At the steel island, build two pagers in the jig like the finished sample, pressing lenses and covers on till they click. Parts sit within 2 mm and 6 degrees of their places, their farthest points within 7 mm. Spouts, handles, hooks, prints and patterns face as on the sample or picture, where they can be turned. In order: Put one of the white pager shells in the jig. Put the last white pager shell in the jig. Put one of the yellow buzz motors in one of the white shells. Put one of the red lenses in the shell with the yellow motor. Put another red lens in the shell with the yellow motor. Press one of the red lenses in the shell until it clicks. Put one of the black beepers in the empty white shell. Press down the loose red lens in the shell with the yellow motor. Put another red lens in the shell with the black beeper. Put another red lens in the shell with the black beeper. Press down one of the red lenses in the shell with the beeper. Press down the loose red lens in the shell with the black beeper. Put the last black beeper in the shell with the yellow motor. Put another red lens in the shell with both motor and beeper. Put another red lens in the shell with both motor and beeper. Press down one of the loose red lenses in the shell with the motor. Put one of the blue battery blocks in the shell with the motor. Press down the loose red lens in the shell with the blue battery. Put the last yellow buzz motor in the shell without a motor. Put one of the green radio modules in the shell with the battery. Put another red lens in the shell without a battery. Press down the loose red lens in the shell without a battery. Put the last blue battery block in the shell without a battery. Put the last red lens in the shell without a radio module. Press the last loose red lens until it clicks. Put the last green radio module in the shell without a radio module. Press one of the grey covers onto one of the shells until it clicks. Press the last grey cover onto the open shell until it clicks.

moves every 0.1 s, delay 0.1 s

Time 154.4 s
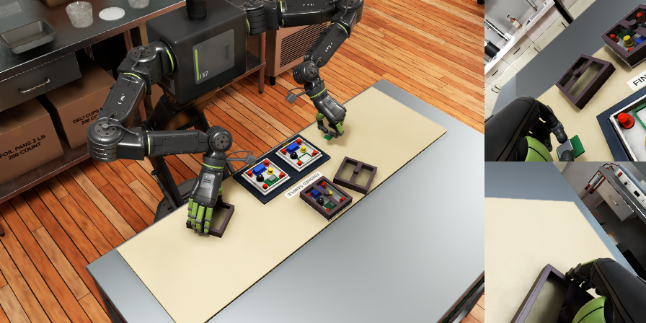C547 R481778459500600501466500406096t515487623i521606624m503606626r487605622l472600605e416715471 L574771534512599498428510569004t518467606i518442608m506455564r490458558l478459552e592701616

L463498467499505498500e487498447
L467503470499505498500e485502452
L472507475499505498500
L481510484
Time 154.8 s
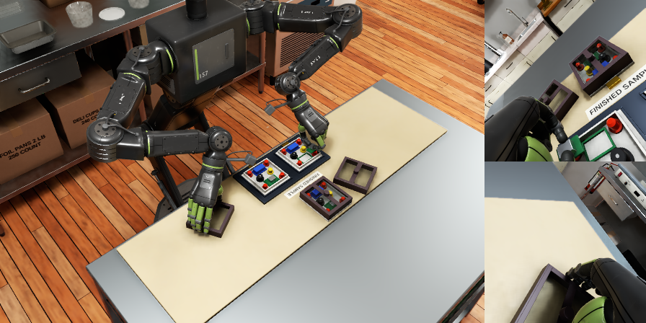C547 R481778459500600501466500406096t515487623i521606624m503605626r487605622l472600605e416715471 L558772519515599497434512574004t518467606i518442608m506455564r490458558l478459552e587701593

L491510493
L498506499
L500501501499501500500t499497498r500499499
hold
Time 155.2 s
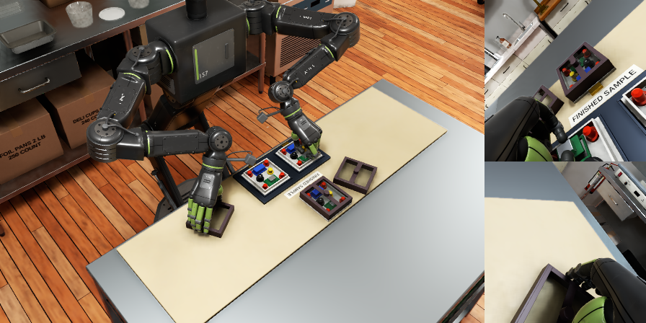C547 R481778459500600501466500406096t515487623i521606624m503605626r487605622l472600605e416714471 L555776516515599496435513575004t518467606i518442608m506455564r490458558l478459552e584704586

L500499502500500500500
hold
L500500501500502500500
Rt499508502i500497501m501498500r500499500 L501500502501504500500
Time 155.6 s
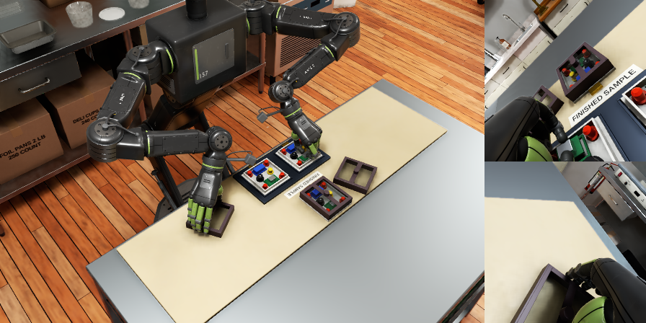C547 R481778459500600501466500406096t515487623i521606624m503605626r487605622l472600605e416714471 L555776516515599495436513575004t518467606i518441608m506455564r490457557l478459552e585704586

L501502502
L500502501
L498501500
L497500499499500500500
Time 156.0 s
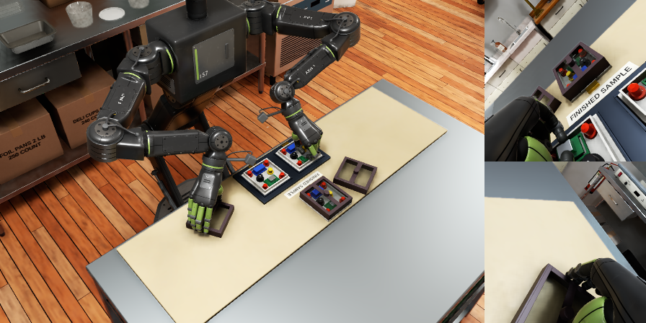C547 R481778459500600501466500406096t514487623i521606624m504606626r487606622l472600605e416714471 L555777516515599496438513578004t518467606i518441608m506455564r490457557l478459552e585704587

L498500500496501504500
L500500502494501507500
L500500504496500505500
L499500504499500503500e502498505
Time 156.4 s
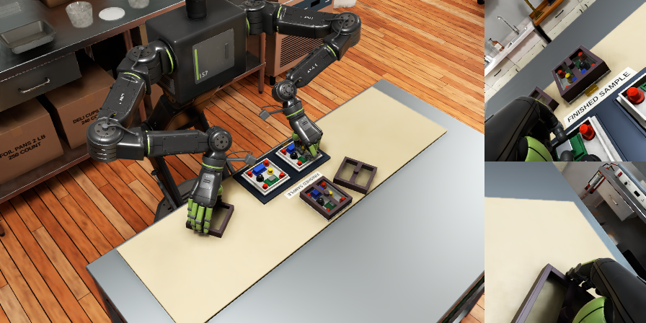C547 R481778459500600501466500406096t514487623i521606624m504606626r487606622l472600605e416714471 L554777516509599490438513577004t518467606i518441608m506455564r490457557l478459552e587706590

L500501502504500504500
L501501500508500506500
L501500500506500505500
hold
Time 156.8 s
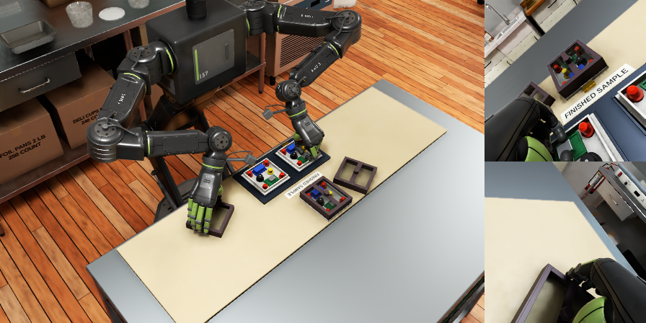C547 R481778459500600501466500406096t514487623i521606624m504606626r487606622l472600605e416715471 L554778516502600497437504578004t518467606i518441609m506455564r490457557l478459552e587705591

hold
hold
Rt501507502i499497501m499497500
L500500502
L501500502
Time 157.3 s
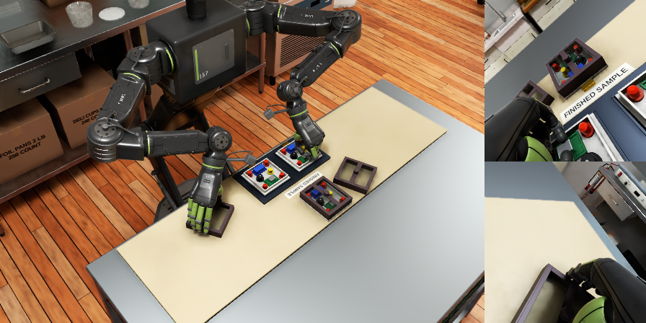C547 R481778459500600501466500406096t515487623i521606624m504606625r487606622l472600605e416715471 L554778516501600498437503578004t518467606i518441609m506455564r490457557l478459552e587705591

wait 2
L500500502
hold
R501496502500499500500t499512503i500495502m501496501r501498501 Lt500499499i501503498
R503490504500498500500t499519504i500491503m501494501r501497501 L500500501t500499500i500501500
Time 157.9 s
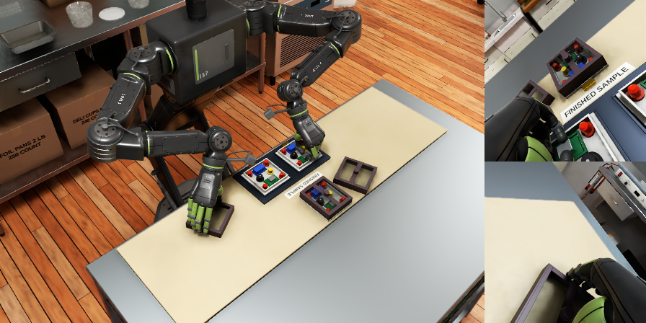C547 R481778459500600501466500406096t515487623i520606624m503606625r487606622l472600605e416715471 L554778517502600498437503578004t518467606i518441609m506455564r490457557l478459552e587705592

R507485507500496500500t499520504 L500501501t500502500i500498500
R513485513501491499500t499521504i500489503m500491501l500498501 Lt500505501i499496500
R519485518501486499500 Lt500506500i500495500
R522486521500484499500r500497501 L501498501t500503500i499495500
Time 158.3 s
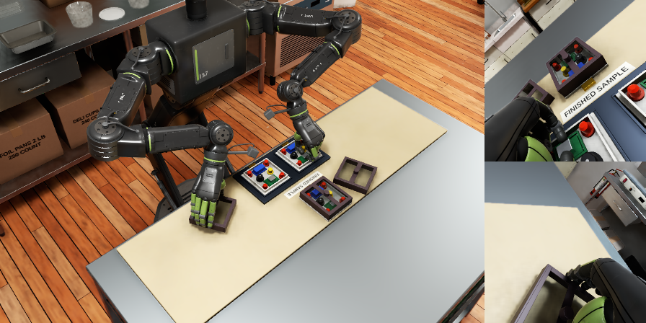C547 R484773462500600502473502404096t515488623i521605624m504605626r488605622l472600605e417713471 L554778516502600498437503578006t518468606i518440608m506455564r490457557l478459552e587705592

R523488523501483499500m500492501 L501495501i499496501
R523489523501482499500 L502491500500501500500t500499500i499497501
R523490522501482498500 L505487498500505500500t499504500i499493500m500501504r500502503l500500502
R523491522501483498500 L509485496500509500500i499495499m500501507r500503504l500501503
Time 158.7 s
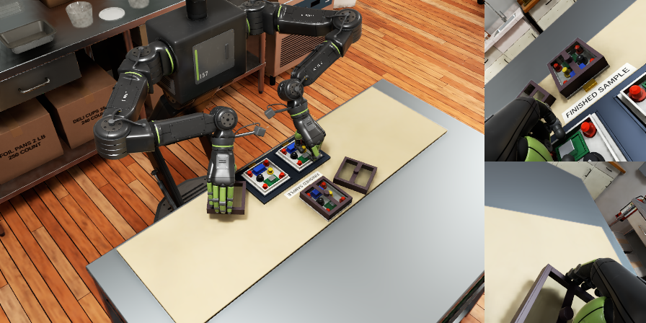C547 R495768471501600503499503400096t515488623i521605624m504605626r488605623l472598606e422711470 L555777516502600498438503578011t518472606i517435608m506455564r490457557l478459552e587704592

R523492523501483499500e515494499 L513485495500512500500m500501507r500502507
R523493523501482499500e515494500 L516486494501515501500m500500506l501502503
R524494523502482499500e514496500 L518487493501516501500l501502503e503490516
R523495523502483499500 L517489493501516500500r500500502l501501503
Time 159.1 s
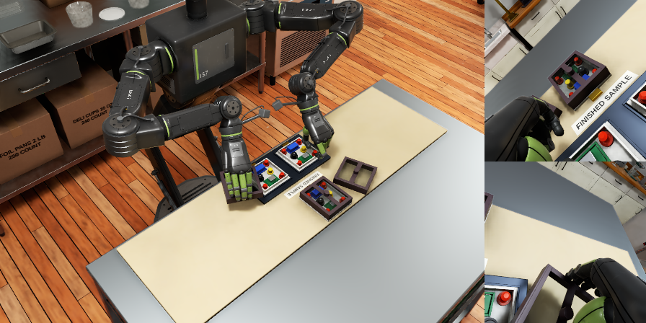C547 R504765480502600505522504403096t515488623i521605624m504605626r488605623l472598606e428708470 L559771514501600498450502586017t517476606i517430608m506457571r490460563l478460555e589700599

R523495521501483499500 L517488492500517500500m500500501
R522498521502482499500 L517492493500517500500
R522498521502483499500 L516494493500515500500l500500501
R520500520501485499500 L513497494500513500500r500500501l500500501
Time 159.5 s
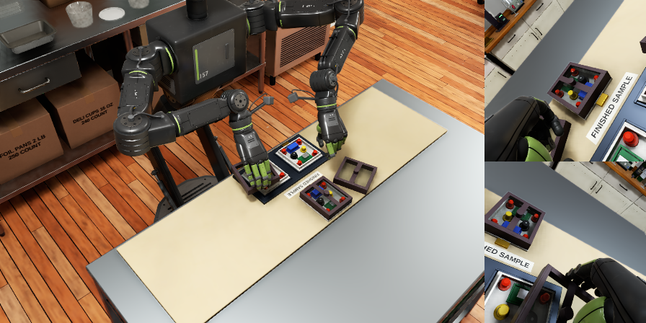C547 R515764491501600508551507414096t515488623i521605624m504605626r488605623l472598606e435708470 L569767510500600499476501597018t517476606i517430607m506457574r490460565l479462558e590697604

R516504516501488499500 L510499496500510500500
R509507509501493500500 Ll500499501
R503507504500497500500 L500500500
hold
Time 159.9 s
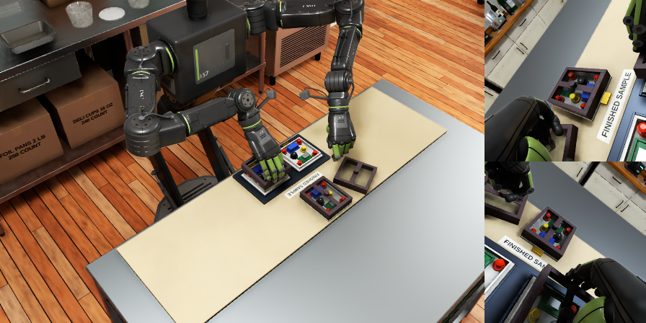C547 R523766497500599510565508425096t515488623i521605624m504605626r488605623l472598606e441709471 L573766508500600500490500599018t517476606i517430607m506457574r490460566l479461559e590698605

R498500501
hold
hold
hold
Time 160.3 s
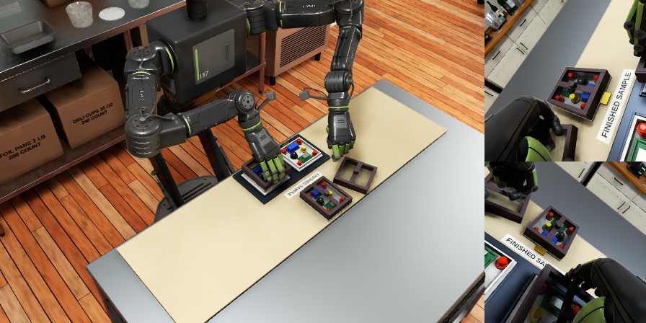C547 R523767498500600510566507425096t515488623i521605624m504605626r488605623l472598606e441710471 L573766508500600500490500599018t517476606i517430607m506457574r490460566l479461559e590698604

hold
R499499500 L498499501
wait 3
Lt500501501i500498501m500500501
Lt501509509i499486506m499497510r499500504l500500501
Lt501528515i500464507m498477533r498493526l501501514
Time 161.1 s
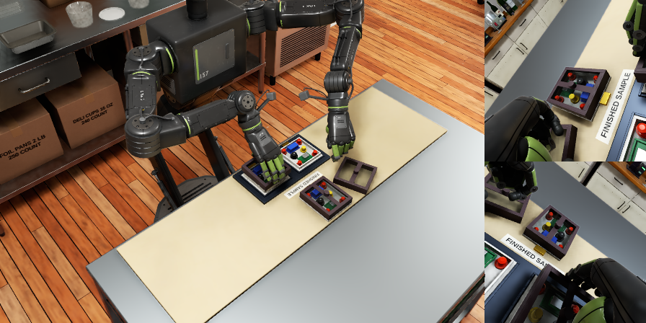C547 R523767497500600510566507425096t515488623i521605624m504605626r488605623l472598606e441710471 L573766508500600500490500599019t517476607i517429608m506457575r490460566l479461560e590698604

Lt499546508i502456503m497439539r496461546l497484538
Lt497548494i505459494m499425524r496427539l493443541
Lt496534487i505476493m500434501r499424515l489416511
Rt500522505i501491503r499497500 Lt498516489i503486494r500445493l493430486
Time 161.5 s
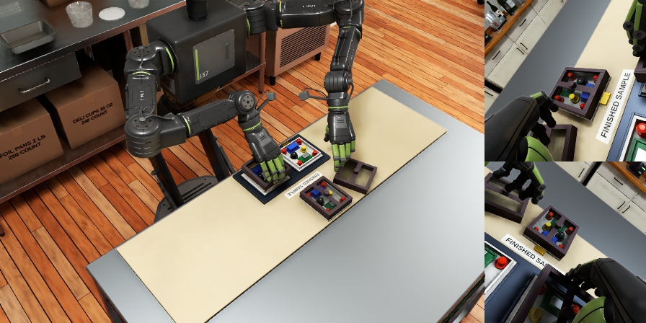C547 R523767497500600510566507425096t515488623i521605624m504605626r488605623l472598606e441710471 L573766508500600500490500599096t516526616i519380611m504392616r487410616l474429606e590698604

Lt500506494
Lr500488494l500491490
R499502500 L501498500500502500500t501494505i500510508m500511509r500509508l503504505
R499507500 L507496498500507500500t500488510i500511510m500512510r500511509l503510510
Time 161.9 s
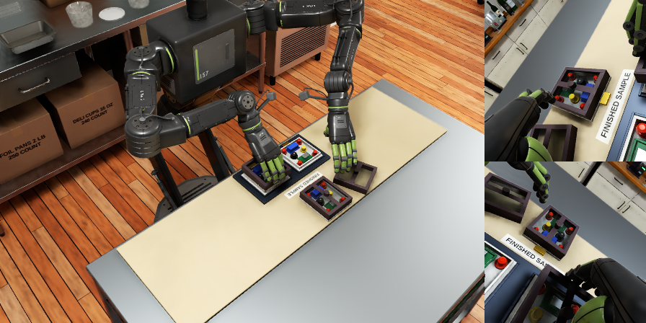C547 R523767497500600510566507425096t515488623i521605624m504605626r487605622l472598606e441710471 L573766508500600500490500599096t515536607i521371607m504370608r488371606l469376585e590698604

R499509501 L512497495500511500500i500512509m500512509r500511509l502506507
R499504504500501500500 L514499494500513500500t500492506i500505504m500505504r500504503l500504504
R499501506499501500500t499520505r500496501 L514501493500514500500t500500501i500502501m499500500
R500502505494500500500 L515502493500515500500t500500499i500503501m500501500e500513492
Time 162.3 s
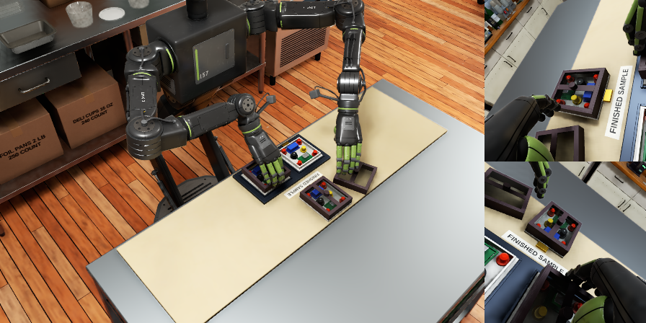C547 R523770498500600510565507425096t515488623i521605624m504605626r487605622l472598606e441712471 L579766506500600500507500600096t515524617i521383618m504383619r488383616l472386595e590700604

R500504504492500500500 L515503493500516499500t500502498i500501501m500501501e499515490
R499503502495500500500 L515504493500516499500t500499500e498517487
R499503501498500501500 L514506493500515500500t500497501i500501500m500501500e497519484
R499500500 L515506492499515500500t500489504i500506502m500503501e495518482
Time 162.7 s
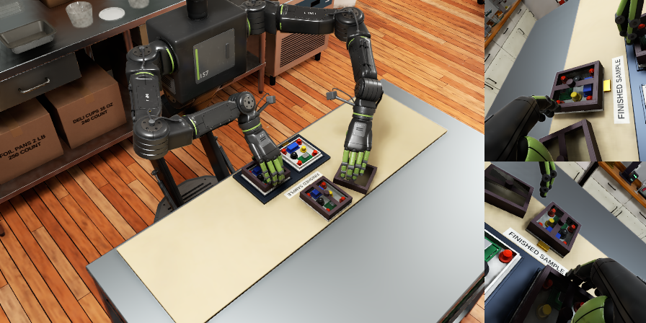C547 R523772499500600502566501425096t515488623i521605625m504605626r487605622l472598606e445712471 L586768503500600501530499596096t515524617i521384618m504383619r488383616l472386595e590707600

L513509494499513499500t500499501i500499500m499500500e495515481
L508510496500509499500i500498499m500499500
L504506498500505499500
L501503500t500502499
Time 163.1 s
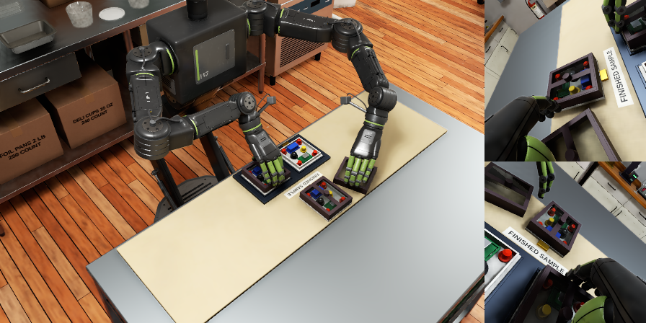C547 R523772499499600501566501424096t515488623i521605625m504605626r487605622l472598606e445713471 L591773500500600500545500589096t515521618i521385618m504384619r488383616l472386595e588713593

hold
L499499501500500500500
hold
hold
R499501501t498526505i499489503m500491501r500496501
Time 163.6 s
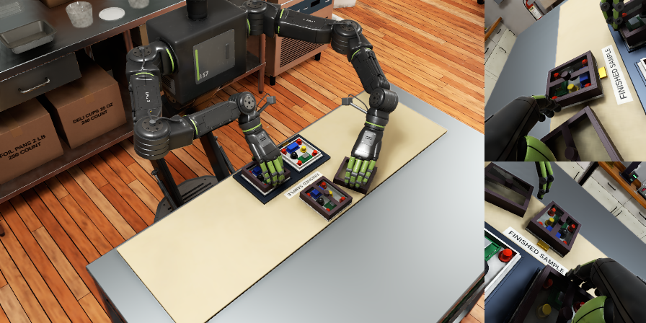C547 R523772499499600501566501424096t515488623i521605625m504605626r487605622l472598606e445712471 L591773500500600500546500589096t515522618i521384618m504383619r488383616l472386595e588714593

R499504501t499540504i499481504m501487501r500494501
R500506501t500546503i499479504m501485501r500493502
R499508501i500479504
R499511501i500479504
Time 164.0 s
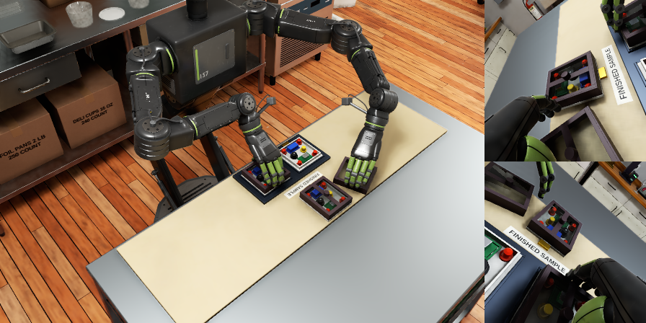C547 R523773499500600501565501424096t513488623i521604625m504604626r487604622l472598606e445713471 L591773500500600500546500589096t515522618i521384618m504383619r488383616l472386595e588714592

R499514500t502546503
R499514500t503549502i500475504m500487500r501496501 L500500500
hold
R498513501
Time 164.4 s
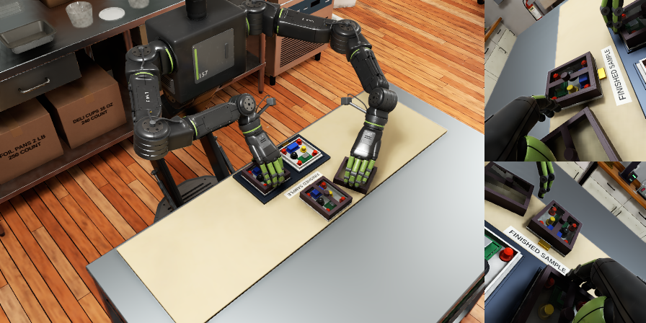C547 R523774499500600501565501424096t513487623i521604625m504604626r487604623l472598606e445714471 L591773500500600500546500589096t515522618i521384618m504383619r488383616l472386595e588714592

hold
R498512501t502537505i500482504m501490501r500497500 L500501500
R498507501t501512504i500494502m500497501r500499500 L499507500
R498502501t500499500i500501500m500501500r500501500 L499513501t500495503i500504503m500506504r500506504l500506504
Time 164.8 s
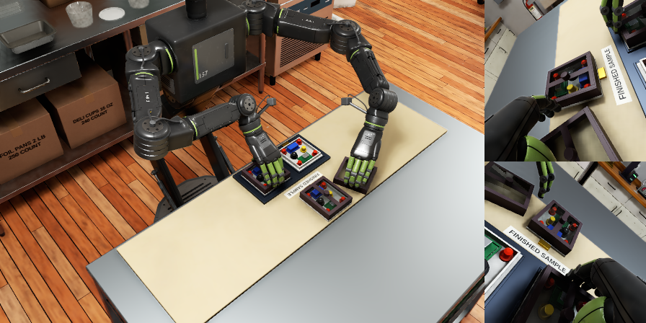C547 R523774499500600501565501424096t513487623i521604625m503603625r487604622l472598606e445714471 L591773500500600500546500589096t515522618i521384618m504383619r488383616l472386595e588714592

R498501501t500497498i500502499m500503499r500503499l500503499 L500510501t500488506i500510506m500512506r500513506l500511508
R498500502t500494497i500504498m500505498r500506497l500504498 L500503501499500500500i500510506m500512505r500513505
R498498502t501492495i500510495m500510496r500508496l500514491 Lt500487504i500512505m500512503r500512503l501509506
R498496502i501511493m500508496l500512492 Lt500498501i500500499m500498500r500502501l501503501
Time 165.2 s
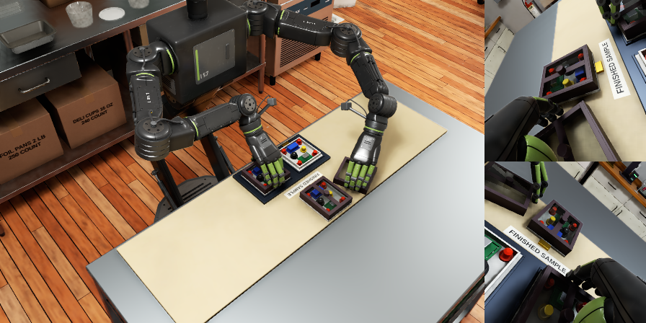C547 R523774499499600501565501424096t513483621i520605624m503606625r487607621l472600605e446713471 L591778500500600500546500589096t515514622i521392623m504393624r488393621l471395602e588717592

R498491501t502499499i501512492r500504498 Lt500491503i500501500m500499500r500502501
R497485499t501502501i501504497 Lt500482504i500503501m500500499l500498499
R490480493i501500500 Lt500478504i500508502m500504500r500503501
R480477484i500497502m501500500 Lt499481504
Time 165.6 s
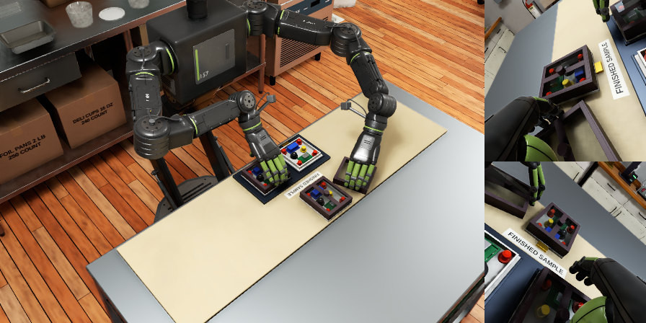C547 R523770499499600501566501424096t515479618i521616618m503614621r487614618l472609599e445711471 L591778500500600500546500589096t515512623i521393623m504393625r487394621l472398603e588716593

R471477477 Lt499480504i500513504m500509502r500505501l500503502
R465479472
R462481470 Lr501505501
R462483469e444494507 Lt499479504m500507501
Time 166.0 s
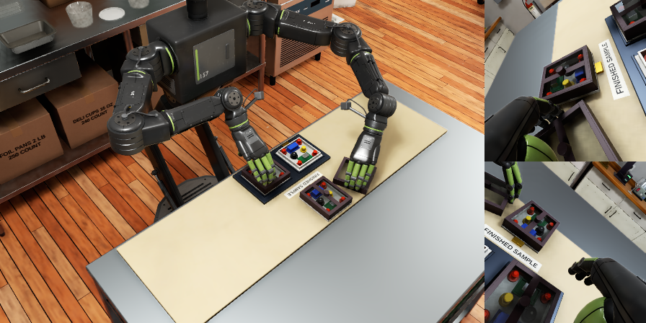C547 R511761489499600501565501424096t515480619i521613619m504614621r487614618l472609599e427707470 L591778500500600500546500589096t515512623i521394624m504394625r487394621l472400604e588716592

R462486469e445496511
R463490470
R468496475499500500500
R476502480
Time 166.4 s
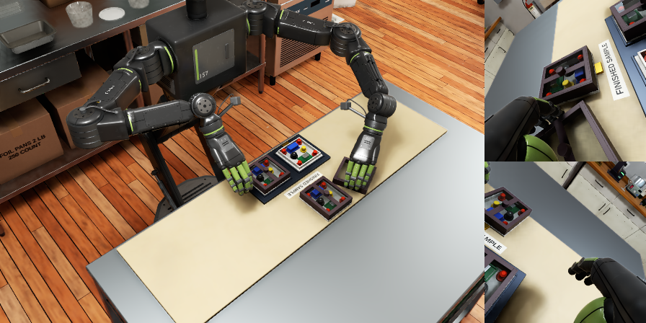C547 R497755477500600501565501424096t515480619i521613619m504614621r487614618l472609599e403706475 L591778500500600500546500589096t515512623i521394624m504394625r488394621l472400605e588716592

R487503489
hold
hold
hold
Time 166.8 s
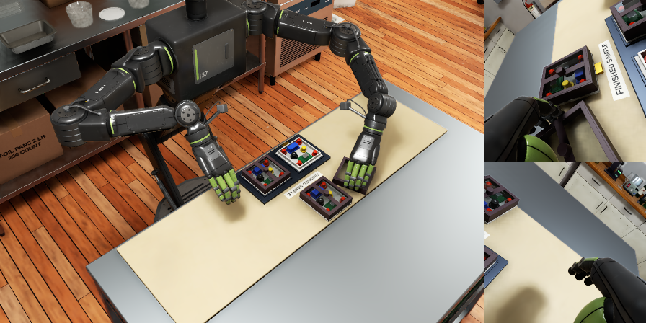C547 R488756469500600501566501424096t515480619i521613619m504614621r487614618l472609599e395707478 L591778500500600500546500589096t515512623i521394624m504394625r488394621l472400605e588716592

hold
hold
hold
R500499502
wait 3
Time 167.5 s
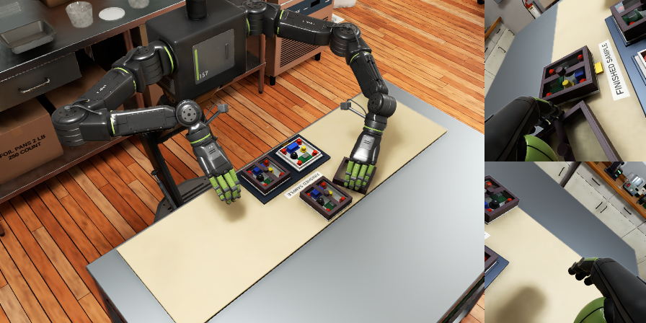C547 R488756470500600501565501424096t515480619i521613619m504614621r487614618l472609599e395707478 L591778500500600500546500589096t515512623i521394624m504394625r488394621l472400605e588716592

L498493502500499500500
L496485503500497500500
L491476505500494500500
L487471508501489500500t498478504i499510503m501507501
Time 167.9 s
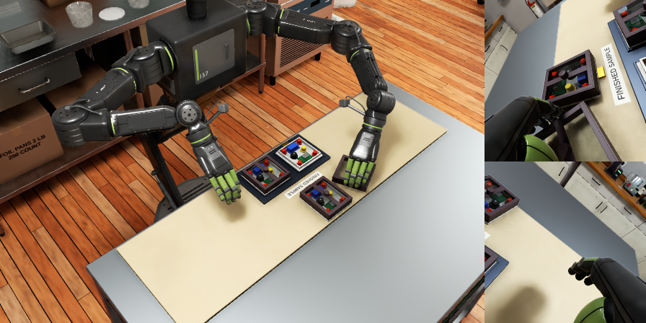C547 R488756469500600501565501424096t515480619i521613619m504614621r487614618l472609599e395707478 L590774500500600500543500590096t515512623i521394624m504394625r488394621l472400605e588715594

L482478511501485500500e504474516
L480490512501483501500
L479496513501483501500
L479496512501483501500
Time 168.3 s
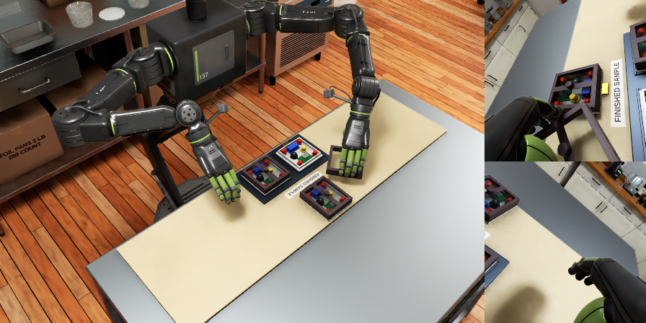C547 R488756470500600501565501424096t515480619i521613619m504614621r487614618l472609599e395708478 L582766505499600502522499598096t514512623i521394624m504394625r488394621l472400605e590705601

L480497512501482502500
L479496512501482502500
L479496512501482501500
L479496512501482501500e496482498
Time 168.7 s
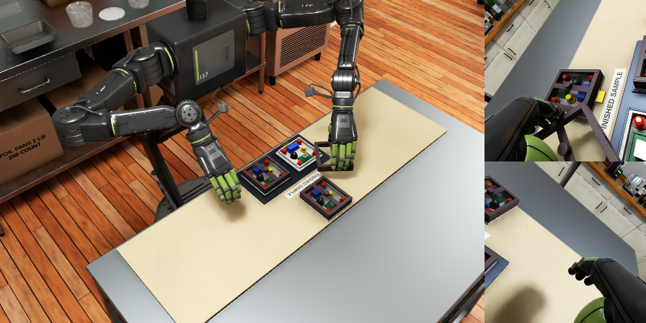C547 R488756469500600501565501424096t515480619i521613619m504614621r487614618l472609599e395708478 L573765509497600502496498600096t514512623i521394624m504394625r488394621l472400605e590696605

L480497512501482502500
L480496512501482502500
L480497512501482501500t500479504m500507501r500505501
L479496512501482501500
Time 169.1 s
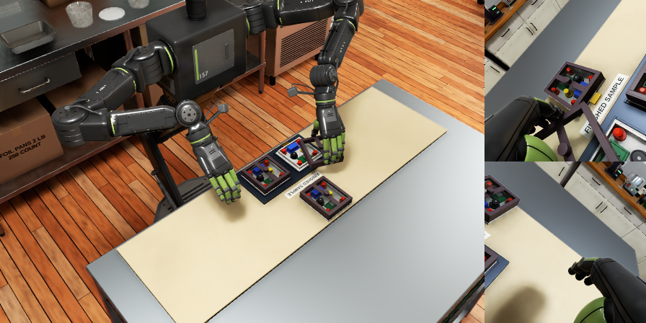C547 R488756470500600501565501424096t515480619i521613619m504614621r487614618l472609599e395707478 L564764514494600503469496595096t514512623i521394624m504394625r488394621l472400605e588691604

L479497512501482502500
L480498512500483502500
L482500511500484501500
L485503510500486501500e494497485
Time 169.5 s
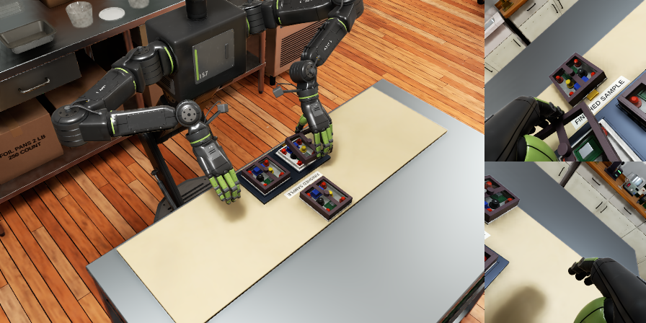C547 R488756470500600501565501424096t515480619i521613619m504614621r487614618l472609599e395707478 L555763519492600501445495584096t515512623i521394624m504394625r487394621l472400605e587689601

L490506507500491501500
L495508504500495500500
L498506503
hold
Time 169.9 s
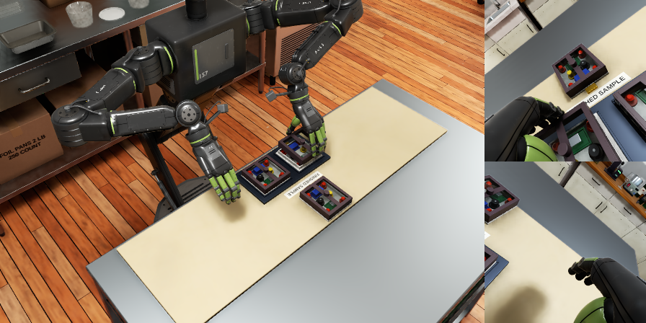C547 R488756469500600501565501424096t515480619i521613619m504614621r487614618l472609599e395707478 L551766521491600500436494576096t515512623i521394624m504394625r487394621l472400605e585689596

hold
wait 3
L501499501
hold
hold
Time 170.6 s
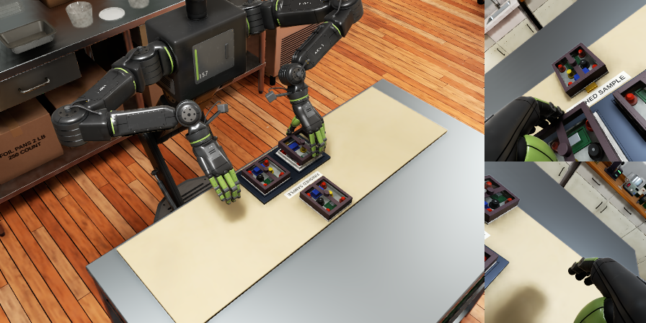C547 R488756469500600501565501424096t515480619i521613619m504614621r487614618l472609599e395707478 L551767521491600500436494576096t515512623i521394624m504394625r487394621l472400605e585689596

Lt498480504i500510503
hold
L500502501499500502500
L500507502497499504500
L499508502497499504500
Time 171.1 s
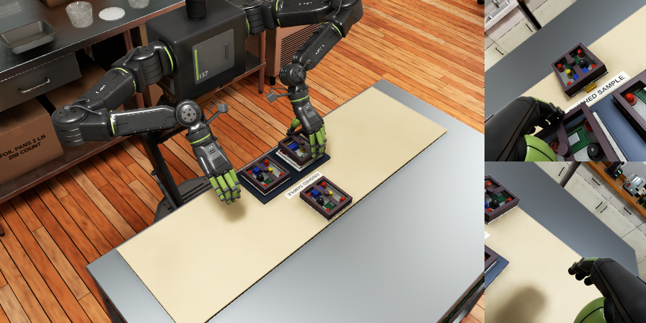C547 R488756469500600501565501424096t515480619i521613619m504614621r487614618l472609599e395707478 L551768521489599499436494576096t514512623i521394624m504394625r487394621l472400605e586690596

L497504502498500502500
L495501502499500498500
L495502502499500494500
L497503502499500493500t500479504r501505501
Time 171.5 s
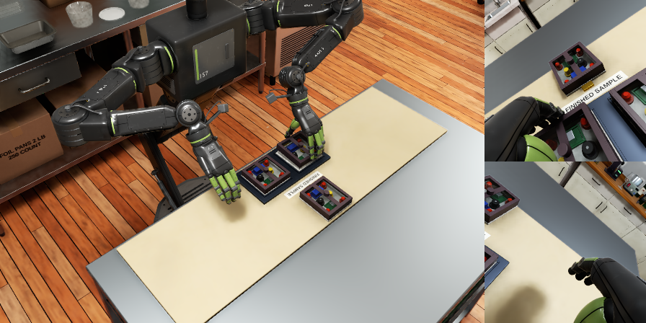C547 R488756470500600501565501424096t515480619i521613619m504614621r487614618l472609599e395707478 L550770521488599496435495576096t514512623i521394624m504394625r487394621l472400605e587692596

L499504501500500495500
hold
L501500501
hold
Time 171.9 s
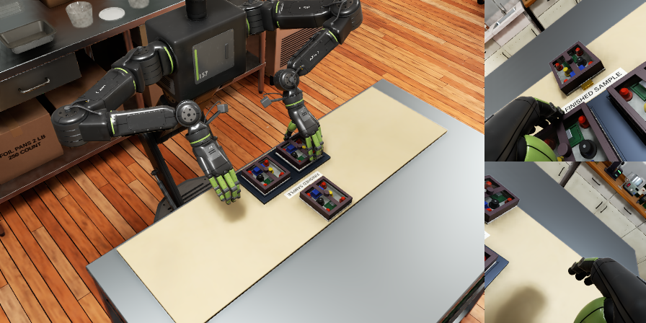C547 R488756469500600501565501424096t515480619i521613619m504614621r487614618l472609599e395707478 L549772521495600496435500576096t514512623i521394624m504394625r488394621l472400605e585693593

L500499502
hold
L500500501t500467505i499515504m500510502r500507502
L500503501t501455503i499521505m500514502r501509502
L500505501t501454503i499522505
